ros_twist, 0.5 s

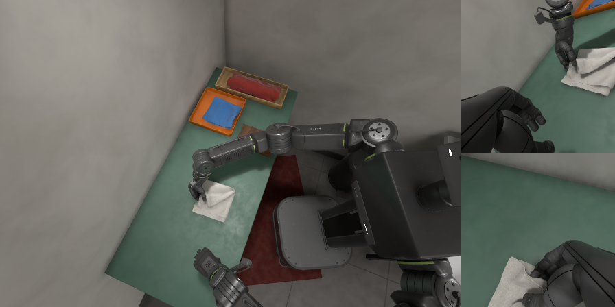R 636 -117 835, -29 67 -68, 75 -28 -60, 19, tips 13 24 104, 17 55 106, 3 55 105, -10 55 102, -23 56 91. L 592 106 947, 1 0 -100, -72 69 0, 22, tips 13 -22 104, 18 -56 105, 3 -57 105, -10 -57 103, -23 -58 92. Base. Camera 521 89 1783, -2 -39 -92, -100 6 -1

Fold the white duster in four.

right_twist: {linear: {x: 0.005, y: -0.005, z: 0.008}, angular: {x: -0.02, y: -0.02, z: 0.01}}
right_gripper: {position: 0.018}
right_thumb: {thumb_x: 0.000, thumb_y: 0.000, thumb_z: 0.000}
right_index: {index_x: 0.000, index_y: 0.000, index_z: 0.000}
right_middle: {middle_x: 0.000, middle_y: 0.000, middle_z: 0.000}
right_ring: {ring_x: 0.000, ring_y: 0.000, ring_z: 0.000}
right_little: {little_x: 0.000, little_y: 0.000, little_z: 0.000}
left_twist: {linear: {x: 0.000, y: 0.000, z: 0.000}, angular: {x: 0.00, y: 0.00, z: 0.00}}
left_gripper: {position: 0.022}
left_thumb: {thumb_x: 0.000, thumb_y: 0.000, thumb_z: 0.000}
left_index: {index_x: 0.000, index_y: 0.000, index_z: 0.000}
left_middle: {middle_x: 0.000, middle_y: 0.000, middle_z: 0.000}
left_ring: {ring_x: 0.000, ring_y: 0.000, ring_z: 0.000}
left_little: {little_x: 0.000, little_y: 0.000, little_z: 0.000}
cmd_vel: {linear: {x: 0.000, y: 0.000}, angular: {z: 0.000}}
